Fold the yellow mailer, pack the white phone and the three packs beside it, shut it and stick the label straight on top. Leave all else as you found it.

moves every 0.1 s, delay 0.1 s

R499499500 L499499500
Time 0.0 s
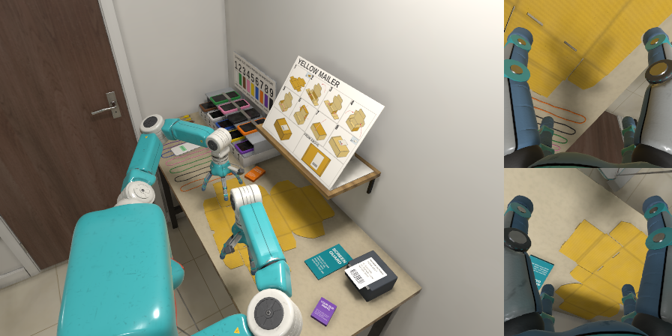C540 R498704397500600500474500596126t500427623i572500623m500572623r428500623e513661327 L474722486501600500526500403126t500573623i573500623m500427623r427500623e409680518

hold
R501499501501500499500
R504500504504500498500
R506500506506499498500
R509500509509499497500
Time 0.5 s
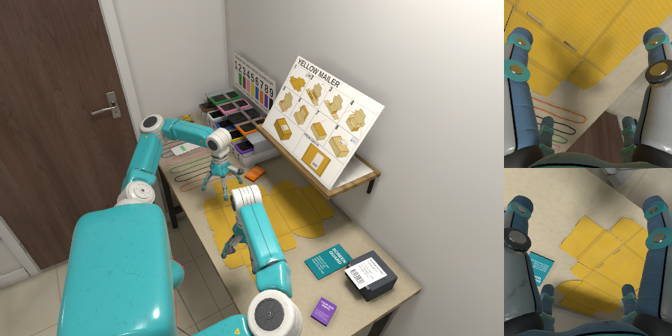C540 R499704399502600505473496596126t500427623i572500623m500572623r428500623e514662326 L474722486501600500526500403126t500573623i573500623m500427623r427500623e409680518

R512500512511499495500
R514499514514498494500
R516498516516497493500
R519496518518497492500e505506487
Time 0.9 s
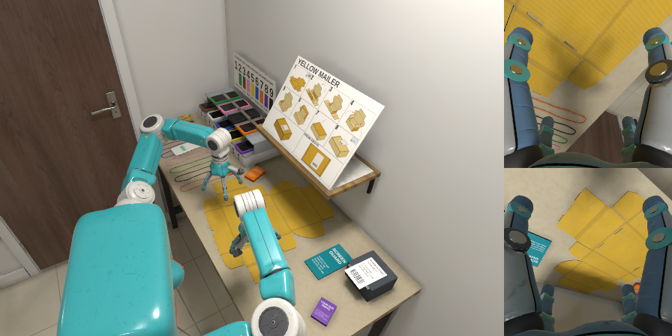C540 R506705406510597524469480593126t500427623i572500623m500572623r428500623e516665322 L474722486501600500526500403126t500573623i573500623m500427623r427500623e409680518

R521493520520496490500e505507486
R522489520521494488500e505508484
R522484519522493487500e505509482
R521480518524492485500e505510481
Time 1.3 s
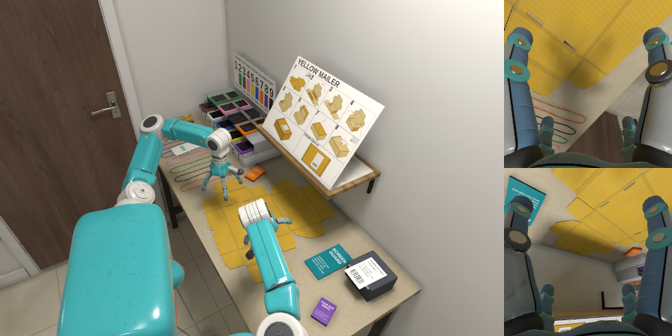C540 R516700415521582553457459580126t500427623i572500623m500572623r428500623e518668316 L474723486500600500526500403126t500573623i573500623m500427623r427500623e409680518

R519475516525490483500e505511479
R515470513525488480500e505513478
R510466510525486477500e504513477
R504462506525485475500e503513476
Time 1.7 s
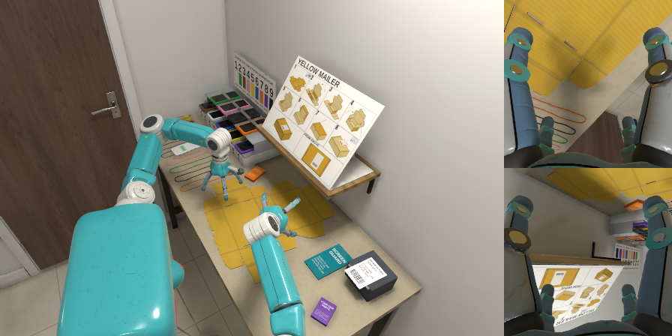C540 R522687422528549583431450553126t500427623i572500623m500572623r428500623e520672307 L474722486501600500526500403126t500573623i573500623m500427623r427500623e409680518

R498459502524484472500e502513478
R490457498522483468500e501511480
R483459495520482465500e500508482
R476461492518481462500e499505484
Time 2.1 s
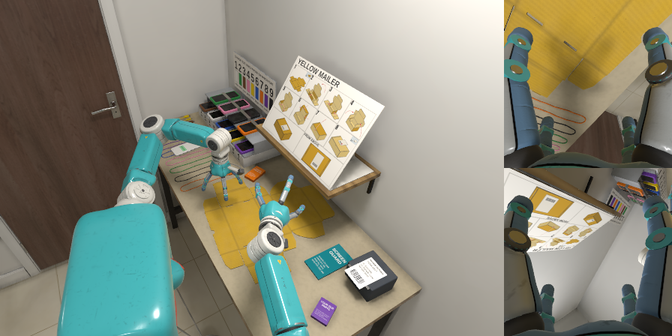C540 R519669422517508598405477518126t500427623i572500623m500572623r428500623e520676298 L474722486500600500526500403126t500573623i573500623m500427623r427500623e409680518

R470467488516482459500e498502485
R464475485514482458500
R460485483511481457500
R459496481508481456500
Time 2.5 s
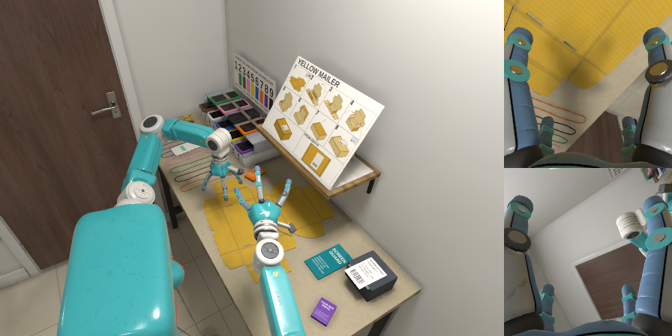C540 R504659416486487598407536492126t500427623i572500623m500572623r428500623e519677292 L474722486500600500526500403126t500573623i573500623m500427623r427500623e409680518

R460508478506482454500e497501488
R463520476504482455500e497502487
R469531475500482455500e497502487
R477538475498483455500e497501488
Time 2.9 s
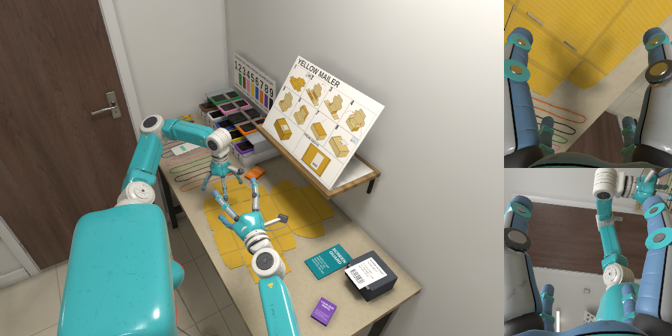C540 R488667405455501589455586476126t500427623i572500623m500572623r428500623e517677286 L474722486501600500526500403126t500573623i573500623m500427623r427500623e409680518

R486545474495485456500e497503488
R495548473493486456500e497503489
R505550472491487457500e496500488
R514549471489488459500e496500489
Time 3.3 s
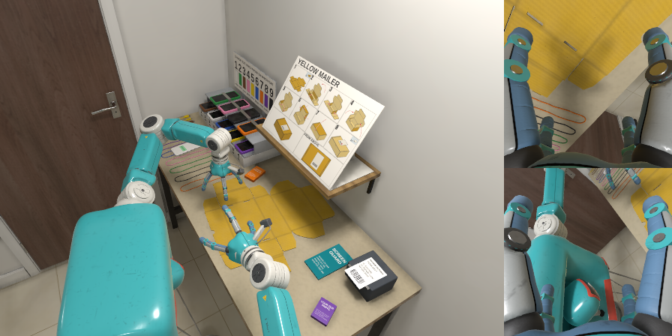C540 R485689393451541577521591465126t500427623i572500623m500572623r428500623e516678281 L474722486501600500526500403126t500573623i573500623m500427623r427500623e409680518

R522546470487490461500e496500489
R529541469486492463500e496500491
R534535469485494466500e496499492
R538528469485496468500e495497491
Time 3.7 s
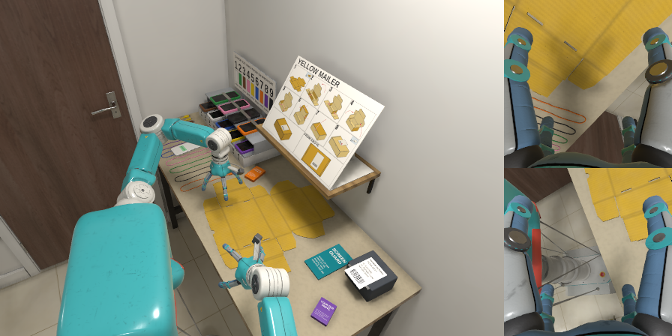C540 R498708380474576560568558456126t500427623i572500623m500572623r428500623e514678276 L474722486501600500526500403126t500573623i573500623m500427623r427500623e409680518

R539522469485497470500e496499493
R539516469484498472500e497500493
R537510470485500474500e497500493
R535505471486501477500e497500495
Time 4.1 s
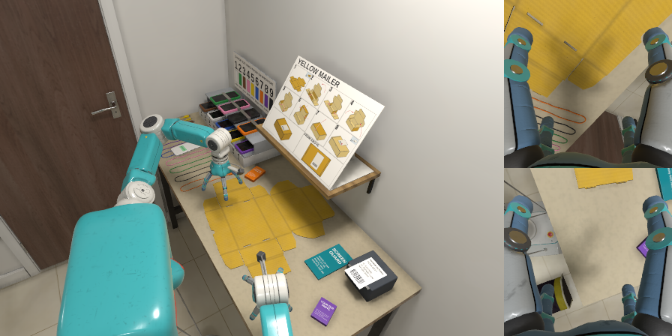C540 R516716366508591540585515450126t500427623i572500623m500572623r428500623e512678273 L474722486501600500526500403126t500573623i573500623m500427623r427500623e409680518

R533500473487502479500e497499494
R528498475488502482500e497498495
R524496478489503484500e498498497
R520495481491503487500e498499496
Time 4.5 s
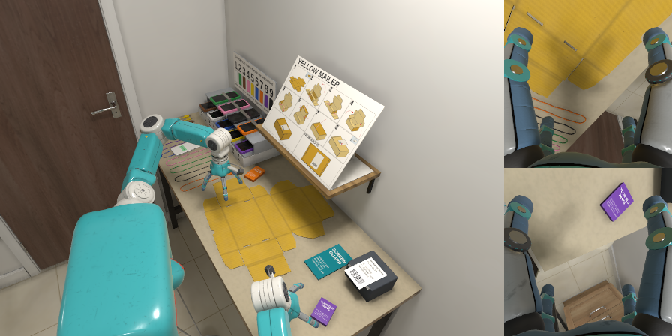C540 R530716355534591523583482448126t500427623i572500623m500572623r428500623e511678270 L474722486500600500526500403126t500573623i573500623m500427623r427500623e409680518

R517494483493502489500e498501496
R513494486494502491500
R508496490496502494500
R505497494497501496500
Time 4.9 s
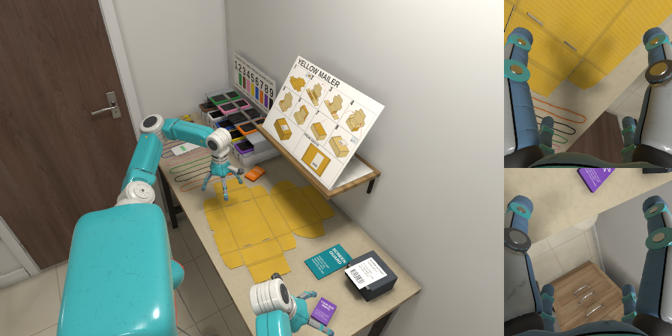C540 R536714349547587514578467448126t500427623i572500623m500572623r428500623e510677269 L474722486501600500526500403126t500573623i573500623m500427623r427500623e409680518

hold
R500498499
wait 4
R498498500
hold
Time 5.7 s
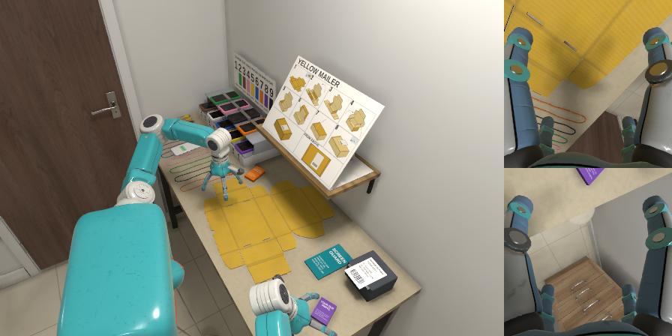C540 R537714348548587513578465448126t500427623i572500623m500572623r428500623e510677269 L474722486501600500526500403126t500573623i573500623m500427623r427500623e409680518

R499498500
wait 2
Rt500508500i492500500m500492500r508500500 L512495486502509495500t500492500i491500500m500509500r509500500
Rt500512500i488500500m500488500r512500500 L525492473505517489500t500488500i488500500m500512500r512500500
Rt500511500i489500500m500489500r511500500 L532491467506521487500t500489500i489500500m500511500r511500500
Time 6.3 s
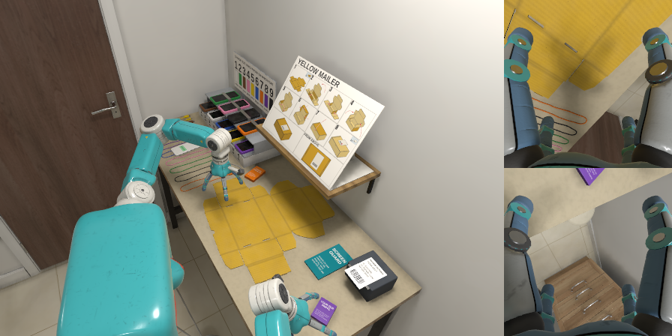C540 R536714348548587513578465448123t500432624i568500624m500568624r432500624e510677269 L477721482506600502517501401123t500568624i568500624m500432624r432500624e415683518

Rt500509499i490500499m500490499r510500499 L532491467506521487500t500491499i490500499m500510499r510500499
Rt500506500i489500500m500489500r511500500 L531492467507521488500t500494500i489500500m500511500r511500500
Rt500505500i489500500m500489500r511500500 L530492467509520488500t500495500i489500500m500511500r511500500
Rt500505500i488500500m500488500r512500500 L531492467510520488500t500495500i488500500m500512500r512500500
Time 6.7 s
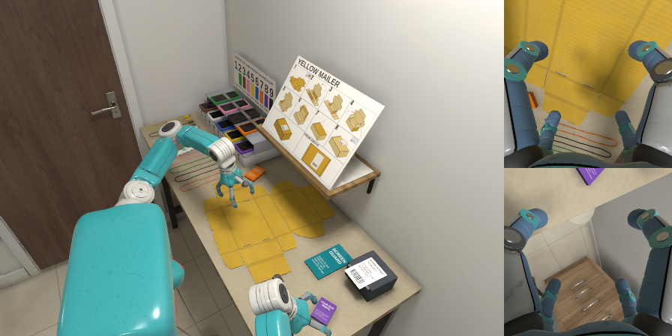C540 R536714348548587513578465448097t500443623i554500623m500554623r446500623e510677269 L492718468525597507487511401098t500557623i554500623m500446623r446500623e433687515

Rt500506500i489500500m500489500r511500500 L531491467510520488500t500494500i488500500m500512500r512500500
Rt500508500i489500500m500489500r511500500 L530491468511519489500t500492500i488500500m500512500r512500500
Rt500508500i488500500m500488500r512500500 L528492470511517490500t500491500i488500500m500512500r512500500
Rt500509500i488500500m500488500r512500500 L518495480507511493500t500491500i488500500m500512500r512500500
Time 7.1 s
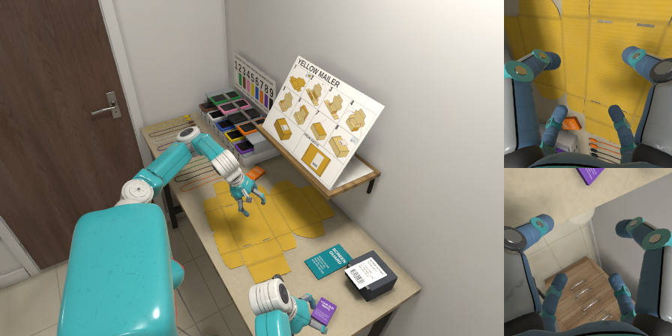C540 R536714348548587513578465448077t500451623i542500623m500542623r458500623e510677269 L505715454544589513464530412077t500549623i541500623m500459623r459500623e449688507

Rt500508500i488500500m500488500r512500500 L505497493502504497500t500492500i488500500m500512500r512500500
Rt500512500i487500500m500487500r513500500 L499498500500501499500t500488500i488500500m500512500r512500500
Rt500512500i487500500m500487500r513500500 Lt500488500i487500500m500513500r513500500
Rt500512500i487500500m500487500r513500500 Lt500488500i487500500m500513500r513500500
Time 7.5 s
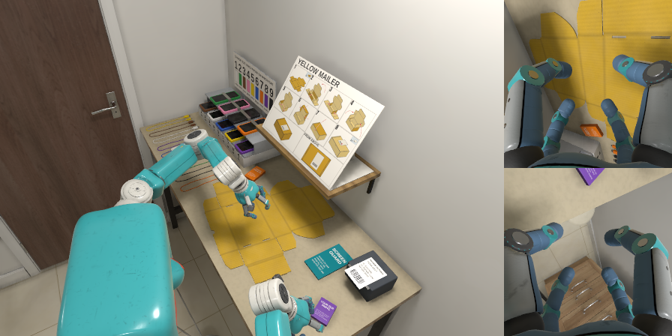C540 R536714348548587513578465448051t500463623i528500624m500528624r472500624e510677269 L509714450548587513459535416051t500537623i528500623m500473624r473500624e451688506

Rt500513500i487500500m500487500r513500500 Lt500487500i487500500m500513500r513500500
Rt500513499i493500499m500493499r507500499 Lt500488500i494500500m500506500r506500500
Rt500513500i494500499m500494499r506500499 Lt500487499i494500499m500505499r505500499
Rt500504499i496500498m500496498r504500498 L499499500t500496499i496500498m500504498r504500498
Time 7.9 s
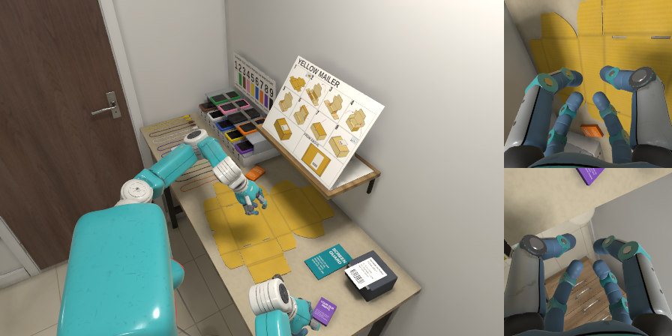C540 R537714348548587513578465448023t500478623i515500624m500515623r485500624e510677269 L509714451548587513459535416024t500522623i516500624m500484624r484500624e451688506

Rt500506497i486500494m500486494r514500494 Lt500493496i485500493m500515493r515500493
Rt500505500i499500500m500499500r501500500 Lt500496500i499500500m500501500r501500500 B498500495
Rt500508498i492500496m500492496r508500496 Lt500498501 B494500484
Rt500498502i505500503m500505503r495500503 Lt500499502 B489500469
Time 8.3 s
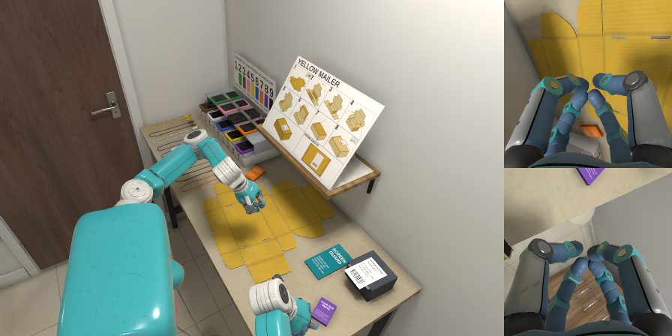C540 R536714347548587513578465448010t500486622i509500621m500509621r491500621e507677267 L509714450548587513459535416010t500514622i509500621m500491621r491500621e452688505

R497497498t500501500i499500500m500499500r501500500 Lt500498499i497500498m500504498r504500498 B485500456
Rt500499501i505500502m500504502r495500502 L499498499t500490494i485500491m500516491r516500491 B481499445
R500499499t500501501m500503501 L501499499t500499500i499500500m500501500r501500500 B477498434
R499499499500501500500 Lt500496499i495500498m500505498r504500498 B475497423
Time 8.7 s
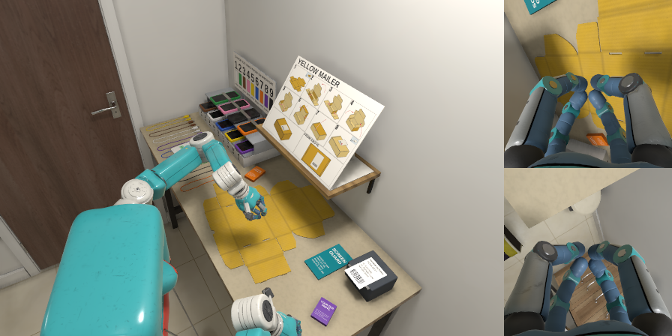C540 R525714333549587507571465439010t500487623i510500622m500510622r490500622e485677256 L510714438549587507449535421004t500510620i506500620m500493620r494500620e461688499

Rr498500501 Lt500502501i501500501m500499500r498500501 B474496413
L500499499t500502502i505500502m500496502r495500502 B473494404
R500499499 Lm500495502 B472494398
B475491402
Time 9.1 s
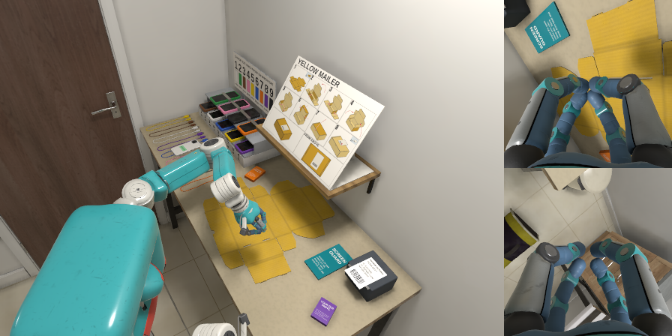C540 R504714313550587497558465426012t500487623i513500623m500513623r487500623e450677244 L510714419550587498436535432009t500512622i509500622m500490622r490500622e473688488

B478489407
B481487414
R501500500 B485486424
B490485438
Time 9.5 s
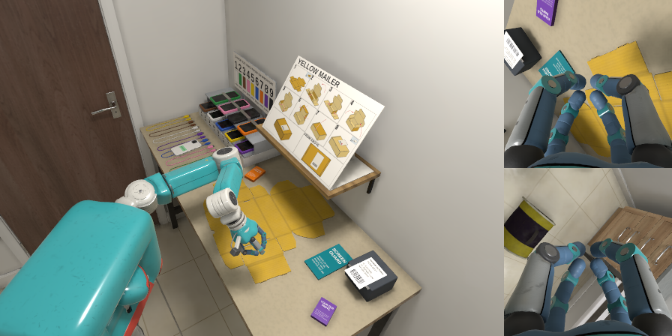C540 R483714297549587489544465417012t500487623i513500623m500513623r487500623e420677239 L507714400549587489425535444012t500513623i512500623m500487623r488500623e484688475

R501499500 B494483455
L500499501 B496482474
R501499501 L500499502 B491481488
R499498503 B481481492
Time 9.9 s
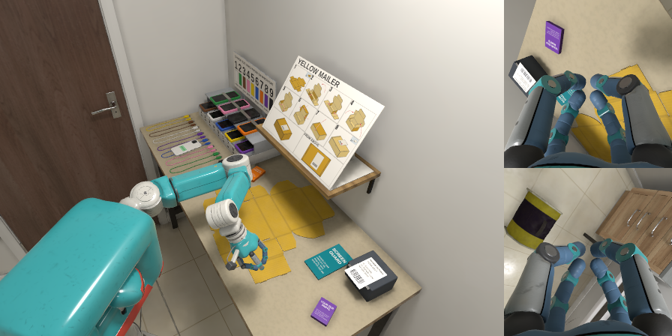C540 R475714290547587485537465414012t500487623i513500623m500513623r487500623e411677239 L507714392547587485420535451013t500513623i512500623m500487623r488500623e486688471

B469482482
B458484477
B450485476
B443486475
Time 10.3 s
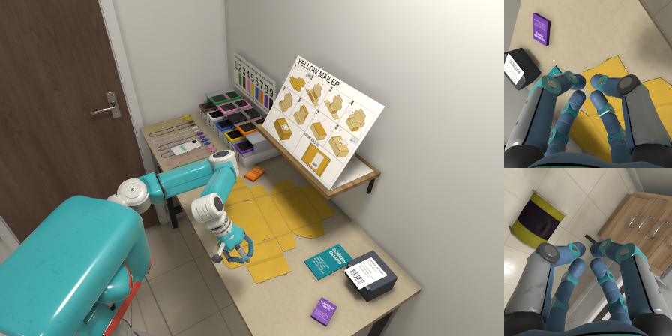C540 R463714297548587486539465415012t500487623i513500623m500513623r487500623e396677244 L492714399548587486422535449013t500513623i512500623m500487623r488500623e469688477

B437487475
B434489475
B432490474
B433491474
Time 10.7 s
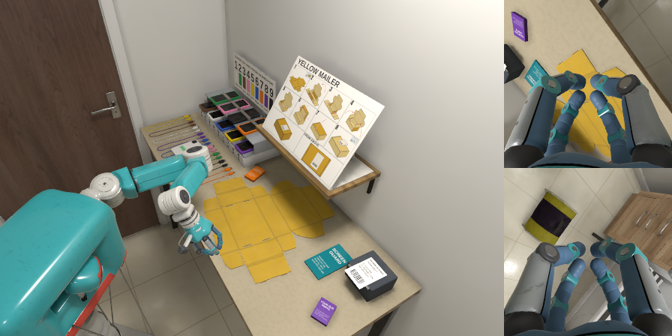C540 R437714304548587486539465415012t500487623i513500623m500513623r487500623e370677251 L466714406548587486422535449013t500513623i512500623m500487623r488500623e442688485

B437492473
B443493473
B450494473
B459495473
